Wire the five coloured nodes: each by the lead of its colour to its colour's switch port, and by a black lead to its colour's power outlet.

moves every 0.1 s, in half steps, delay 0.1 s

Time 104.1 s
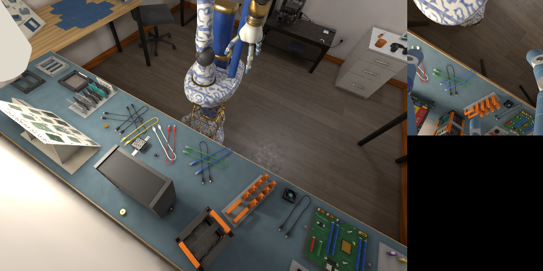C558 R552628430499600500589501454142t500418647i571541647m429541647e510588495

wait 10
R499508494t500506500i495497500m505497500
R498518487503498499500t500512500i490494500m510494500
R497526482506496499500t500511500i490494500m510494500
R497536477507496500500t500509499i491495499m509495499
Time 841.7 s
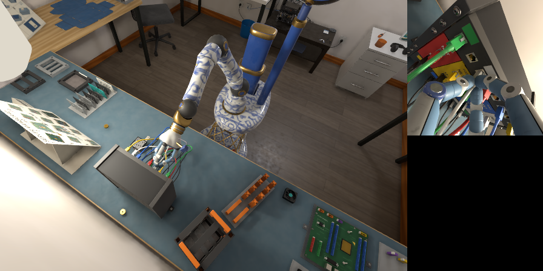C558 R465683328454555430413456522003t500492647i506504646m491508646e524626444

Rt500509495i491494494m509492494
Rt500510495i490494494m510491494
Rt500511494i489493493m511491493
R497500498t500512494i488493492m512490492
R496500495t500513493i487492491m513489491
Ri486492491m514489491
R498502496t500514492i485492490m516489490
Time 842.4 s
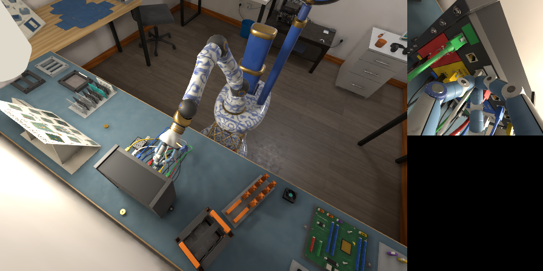C558 R465683328454555430413456522002t500492647i506503646m491507647e524627444

Rt500512494i488493493m513490492
Rt500508496i493496496m507493495
hold
R494502494
R494502491t500509496i492495495m509492495
R493504489t500507497i495497497m507494497
R491504488
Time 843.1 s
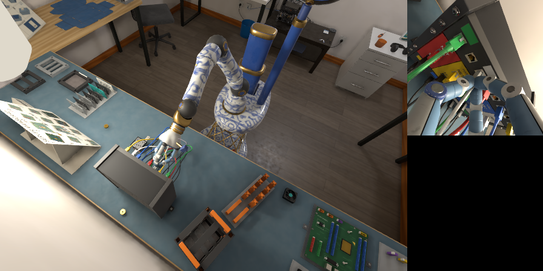C558 R465683327454555430413456522002t500491647i505503646m490507647e523627444

R491504485
R489504484
R488506481
R486506480
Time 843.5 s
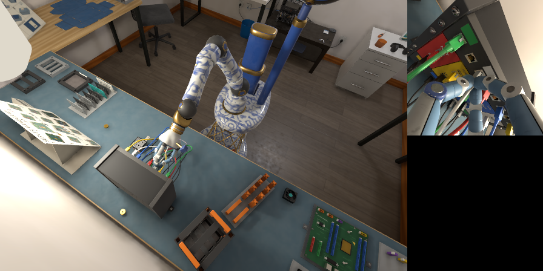C558 R465683327454555430413456522002t500491647i505502645m490506647e523627443

R486506477
R484508476
hold
hold
R483508478
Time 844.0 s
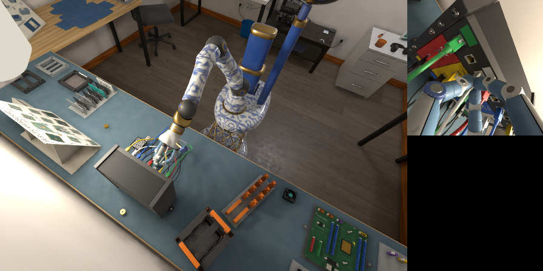C558 R465683327454556430413456522002t500490648i504502645m489506647e522628443

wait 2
R491506488
R497506498
R499504502
R501502506
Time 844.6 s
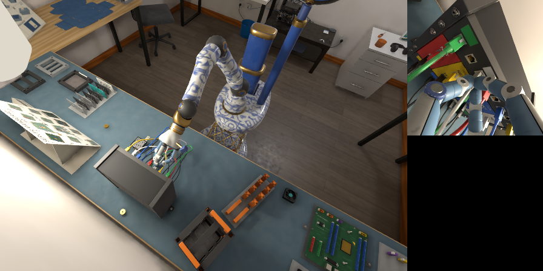C558 R465683327455555430413456522002t500491647i505503645m490507647e523627444

hold
Rt500508496i494496497m508493495
Rt500509496i492496496m510493494
Rt500510495i491495495m511492493
hold
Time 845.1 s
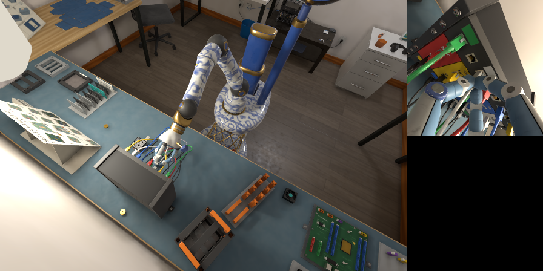C558 R465683327455555430413456522002t500492647i505503646m491508647e524626444

Rt500506496i496497496m507494494
Rt500497498i504502499m500498497
Rt500491499i509505501m495501499
Rt500491500i510506502m493501500
R501498503m492502502
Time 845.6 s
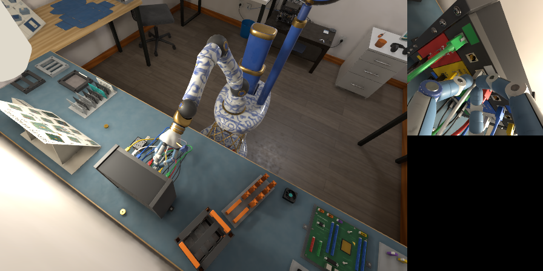C558 R465683328455555430413456522012t500484646i512507646m490508645e524626444

Rm491502502
Rm491502502
hold
Rt500501500m491502502
Rm491502503
hold
Rm491502503
R499500506
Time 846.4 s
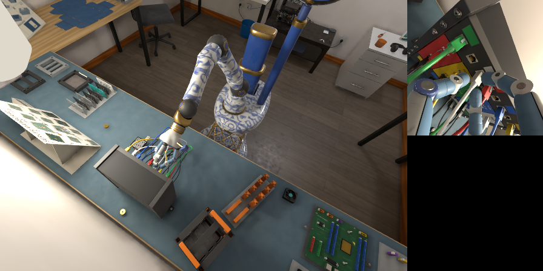C558 R465683327455555430413456521019t500483647i516509647m486509646e524626444

R503496514
R511486523m491502502
R523472540
R536460552500502500500t500497500i502501500m492503501
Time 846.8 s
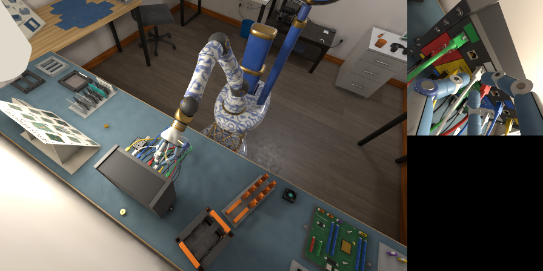C558 R467681331455555430413456522023t500483647i516509647m480509648e526625446

R552452560500510500500t500491500i507504500m496504499
R567448562497518501500t500488500i510506500m496505499
R584458551496532502500
R587474534495546504500m499502499
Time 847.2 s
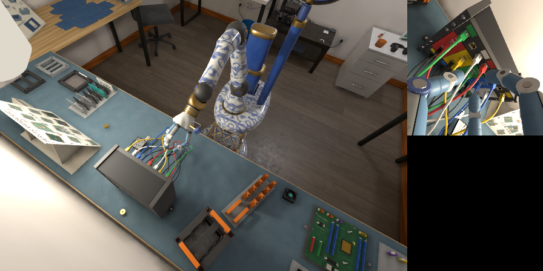C558 R480669345445553435417456534042t500471647i524514647m474515647e555614452

R584482521492550505500
R574480517492546505500e668530448
R556480516495536504500
R546482509495530504500
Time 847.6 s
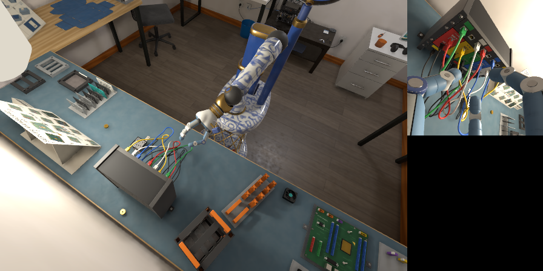C558 R495665349425548453434455560044t500470647i526515647m474515646e591618441

R532482505498520503500
R518482502499512502500
R506488501
hold
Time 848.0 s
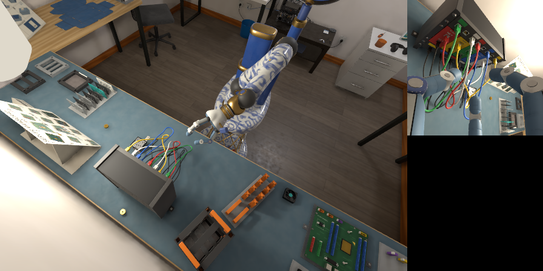C558 R499662350420546460441456567044t500470647i526515647m474515646e599621439

hold
hold
B499498500
B495492500
B490484500
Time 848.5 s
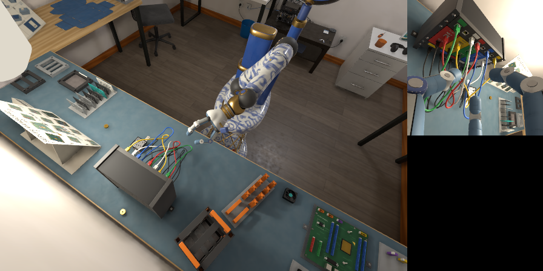C558 R499662351420546461441455567044t500470647i526515647m474515646e598621440

B485475500
B480468500
B477462500
B475459500
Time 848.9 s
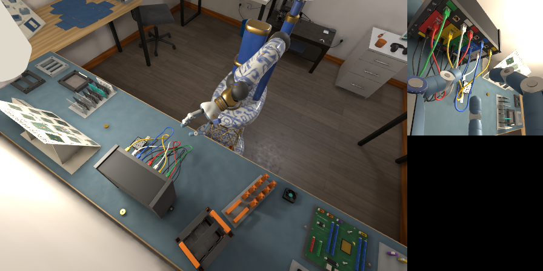C558 R491662364420546461441455567044t500470647i526515647m474515646e590621453

B474457500
B473457500
B475459500
B478463500
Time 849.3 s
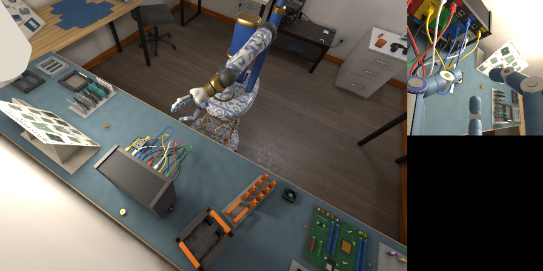C558 R480662382420546460441455567044t500470647i526515647m474515646e579621470

B481469501
B486477501
B491485500
hold
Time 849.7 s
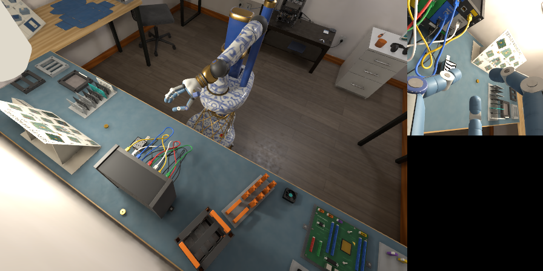C558 R473662392420546460441456567044t500470647i526515647m474515646e573621481

hold
hold
hold
hold
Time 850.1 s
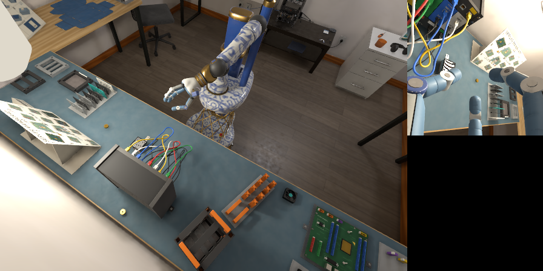C558 R473662392420546460441455567044t500470647i526515647m474515646e573621481

R497502489501490498500t500505500i495497500m504498500
R492504479502480497500
R489506477502476497500t500504500m504498500
R489506477502474497500t500503499i496497498m503498499
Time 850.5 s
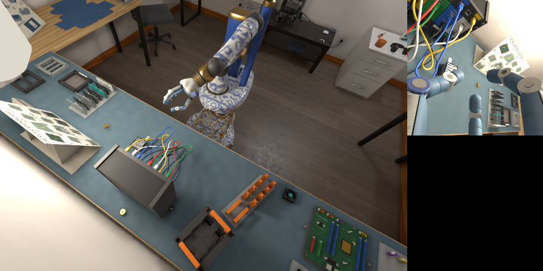C558 R472663389426548452433456560035t500475647i522513647m478513646e566618483

R490506478504476498500t500509497i489494495m510494496
R490506478502478497500t500501500i501500500m501499500
R492504479501478498500t500498501i503502502
R492504479501478498500m496502502
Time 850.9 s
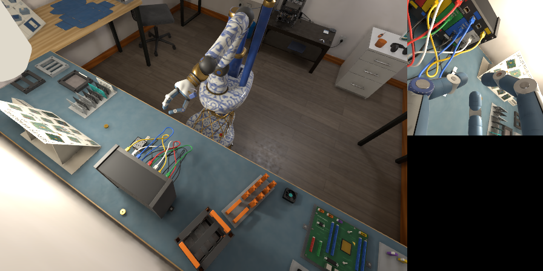C558 R470664384436550442423456547028t500478646i519511646m481511645e554615487

R491506480502478497500
R491506480502480497500
R492504483502482497500
R492502483501484498500
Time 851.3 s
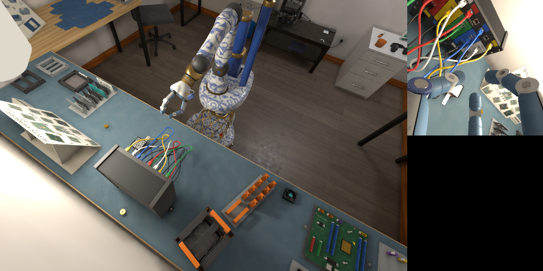C558 R469665380446552434417457534032t500476646i521512647m480512646e540613491

R493504484501484498500
R495504485501486498500
R496502488501488498500
R496502491501492498500
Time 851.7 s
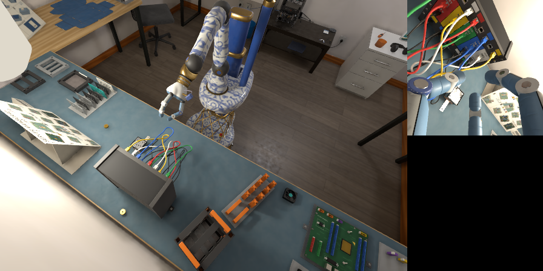C558 R468666376454554430413458525032t500476646i521512647m479512646e527614494

R496502495500496500500
R498500499500498500500
hold
hold
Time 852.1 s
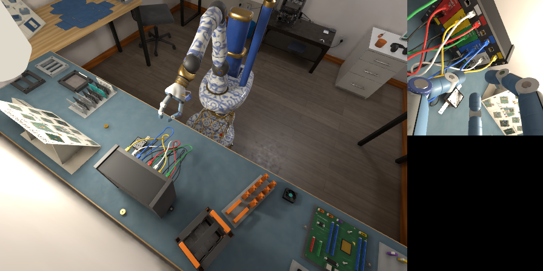C558 R467667376455554429412458523032t500476646i521512647m479512646e525615494

hold
R499496502
R495490504500504500500
R491482511500508500500e525496497
R489474514500510500500e539494493
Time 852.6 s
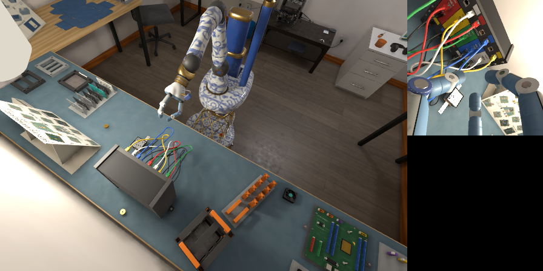C558 R467665376454554430413458525032t500476646i521512647m479512646e527614494

R490466517502512501500e547494492
R491462515502512501500e552494487
R494462513500512500500e559498480
R500464507501512498500e565500470
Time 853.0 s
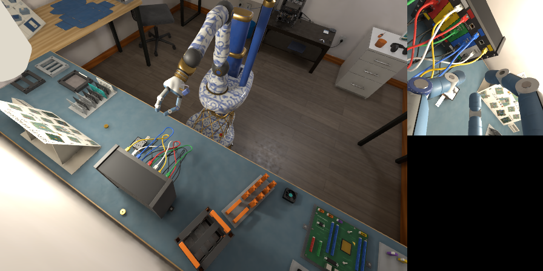C558 R464658380448554434415458532032t500476646i521512647m479512646e537613492

R506470499502510497500e567506459
R512478484500506496500e566510446
R516488470500502496500e559518438
R516500458499500494500e551522428
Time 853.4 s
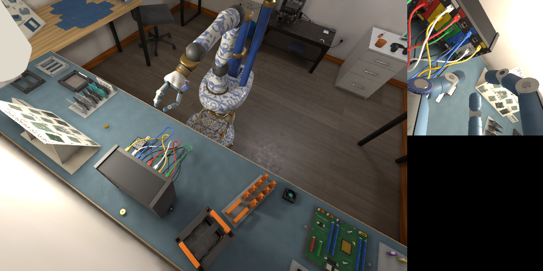C558 R466652379446556437416460536032t500476646i521512647m479512646e550615481

R515512448499496494500e540528424
R513522437497492493500e530532420
R507528434497490493500e516536421
R501534433494488494500e505538426
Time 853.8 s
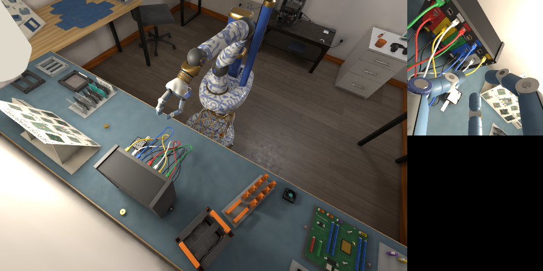C558 R469655367450558435413464534032t500476646i521512647m479512646e557622464

R496536437493488496500e497538432
R492536444493490496500e490534440
R490532452493490496500e486530449
R488526462492492498500e486524461
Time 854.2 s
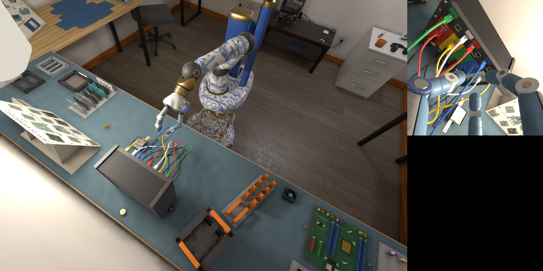C558 R468662354457557429410467528032t500476646i521512647m479512646e556630450

R489520472494494499500e488518474
R493512484e492512483
R497504493498498499500e497504493
R501502498
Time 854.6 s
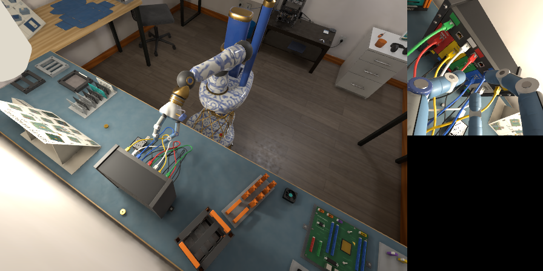C558 R466666349461555426408469526032t500476646i521512647m479512646e554633446

hold
hold
R493518477501500503500t500501500i499499500
R485538456502500504500t500505500i495497500m504498500
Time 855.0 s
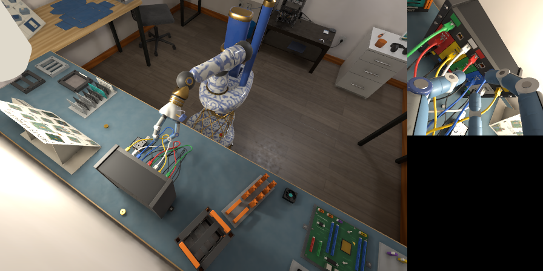C558 R466666348461555426408469526032t500476646i521512647m479512646e553634445

R478550444
R476544450m504498500
R478540459t500503499i496498498m503498499
R481536465t500507497i490494495m509495496
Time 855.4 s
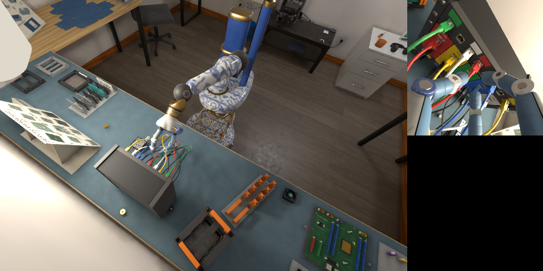C558 R462676337460555427409467525022t500481646i516509647m483510646e548642436

R485526474t500500501i501500500m501500500
R490516482i503502502
R496508491t500497502m496502503
Rm498501501
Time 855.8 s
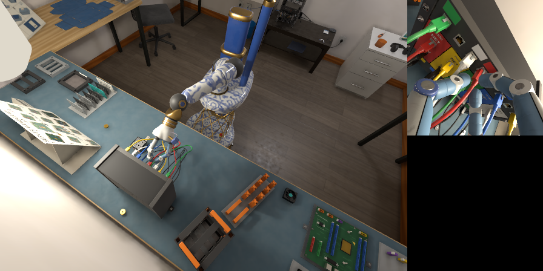C558 R459681332460555427409467525018t500483647i515508646m486509646e545646433

Rt500498500
R498500499
hold
R497500498
R497498498499500502500t500501500i497498500m502499500
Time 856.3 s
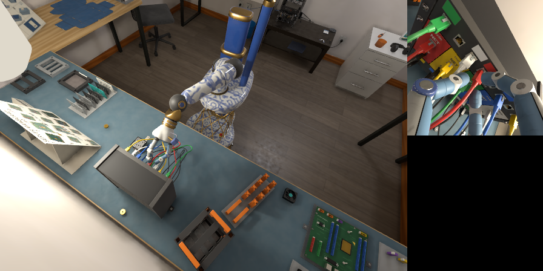C558 R459681332460555426409467525021t500482646i515509647m484509646e544646433

Rt500504500i495497500m504497500
R499500497
Rt500504500i495497499m504497500
Rt500504500i495497500m504498500
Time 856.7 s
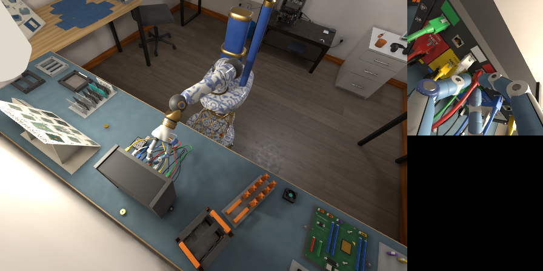C558 R459681332460554426409467525011t500486646i510506647m488507647e544646432

Rt500504500i496497500m499500500
Rt500504500i496497500m499501500
Ri495497500
Rt500503498i495497497m506497497
Rt500509495i487493491m514492493
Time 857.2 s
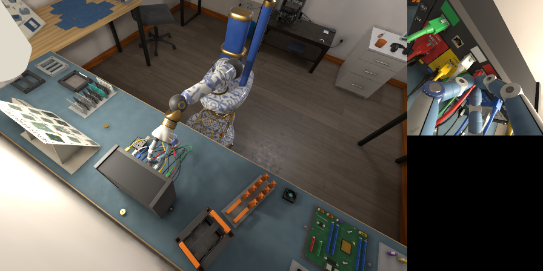C558 R459681332460554426409467525004t500490646i506503647m489507646e544646432

Rt500508496i490494493m511493495
Ri489494493m511493494
Rt500509496i488493493m511493494
Rt500510495i487493492m512492493
Ri486492491m513492492
Rt500511494i485491490m515491491
R498502499t500512493i484491488m516491490
Rt500513493i483490488m516490489
Rt500514492i482490487m517490488
R499502497i481489486m518489488
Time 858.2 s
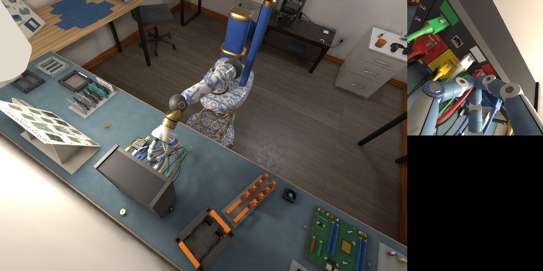C558 R459680332460554426409467525002t500491646i505503647m490506646e544646432

Rt500515491i480489485m519488487e500508496
Rt500516491i479488484m520488486
Rt500517490m521488485
Ri478488483m522487484
R496504495t500518489i478488482m523486483
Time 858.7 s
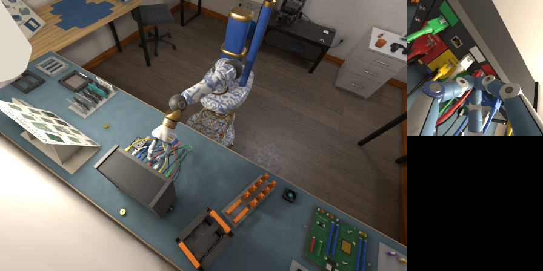C558 R459680332459554426409467525001t500491646i504502646m490506646e544647432

R495504492i477487481m524486482
R495504490t500519488i476487480m525486481
R493506489t500518489i478488483m524487483
R492508486t500514492i483491488m520490487
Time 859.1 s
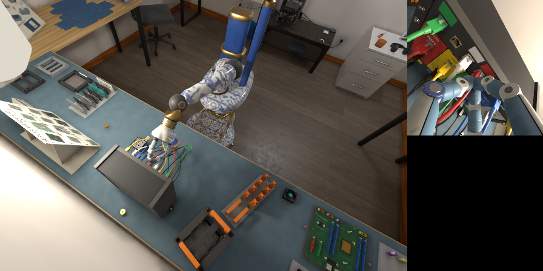C558 R458680332459554426409467525000t500491646i503501645m489505646e544647432

R492508483t500510495i489494493m515493492
R490508482t500506497i494497496m510496495
R489510479t500505498i496498498m508497497
R489510479
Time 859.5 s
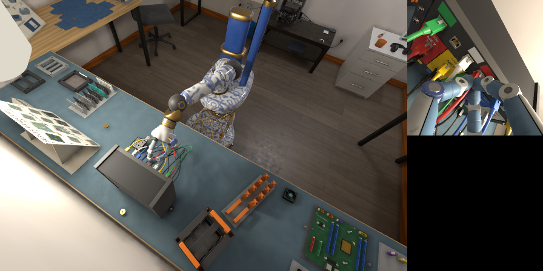C558 R458680331460554426409467525001t500489646i503501644m489504646e543648431

R489510477
hold
hold
hold
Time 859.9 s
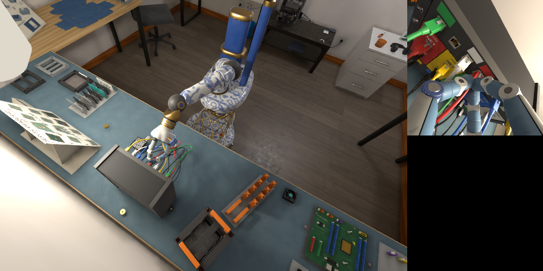C558 R458680331460555427409467525001t500489646i502501644m488504646e543648431

R496510488
R499508497
R503506502
R504506505
Rt500506497i494496497m508496496
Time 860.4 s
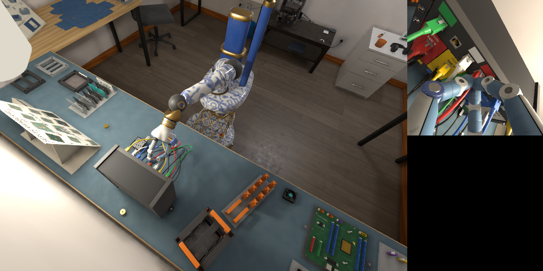C558 R459680332460554426409467525002t500490647i503503646m490506647e544646432

R501504503t500507496i493495495m509494494
Rt500508496i491494494m510493494
Rt500509495i490494493m511493493
Ri490493493
R499500502t500505497i495496496m507495495
R500498500t500498499i504502499m500499498
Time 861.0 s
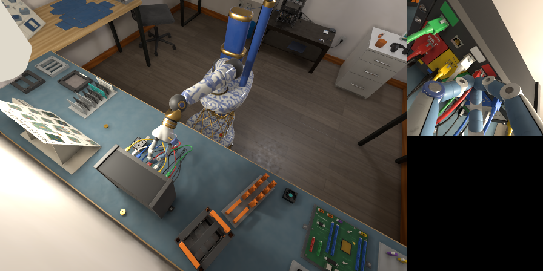C558 R459680332460554426409467525001t500490646i504503646m491507647e544646433

Rt500493500i511505501m495502500
Rt500492501i511506502m494502501
Rt500494501m494502501
Rt500498500m497501500
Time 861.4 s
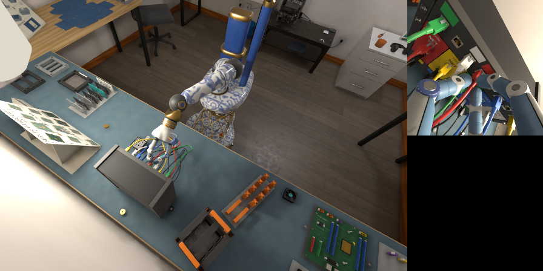C558 R459680332460554426409467525016t500483647i513508646m486508647e544646433

hold
R501496506
R508486514
R516470528t500495500i505503499m496503500
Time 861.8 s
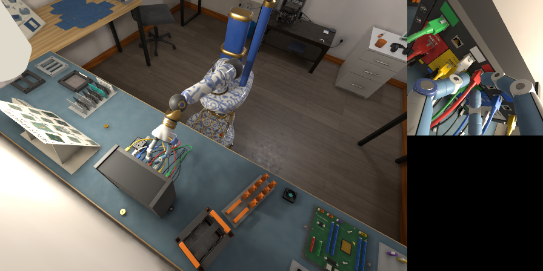C558 R459680333460554426409467525020t500482646i515509647m484509646e545645434

R525452543t500490500i509505499m492505500e534464533
R541444556504500505500i508504500e553460544
R566446557511500516500e576466549
R585466541521500527500e596492535
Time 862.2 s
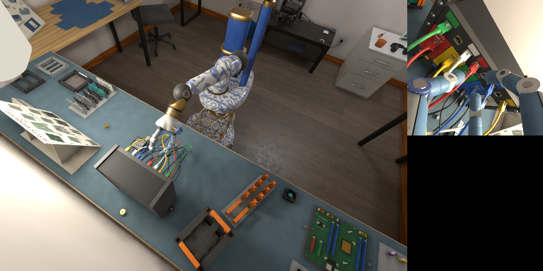C558 R466670342458554427410464525037t500473646i523513646m478513646e556637443

R596498512530500539500e611536507
R594526487533500546500e613570485
R586534478528500546500e601586477
R571538480524500538500
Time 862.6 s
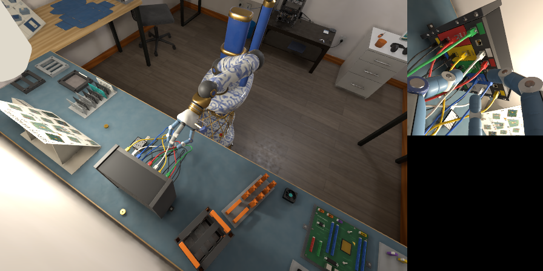C558 R484671344444554438424437514039t500472646i523513647m476514646e578648442

R551544482517500529500
R530544486512500519500
R512536491505502510500
R503524495
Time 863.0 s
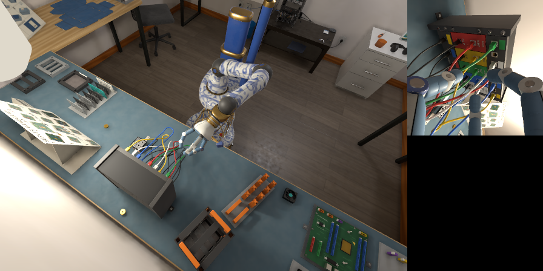C558 R493679341434549444437423506039t500472646i524513647m476514646e586659439

R501512498
hold
hold
hold
